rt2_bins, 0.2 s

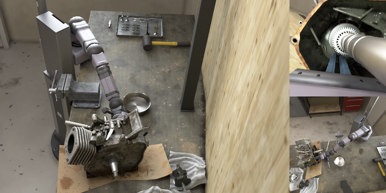R -276 -779 117, -54 -84 0, -45 29 -85, 15. Camera -946 -1516 1504, 50 47 -72, 72 -70 4

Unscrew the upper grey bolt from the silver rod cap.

0 128 128 128 128 128 128 255
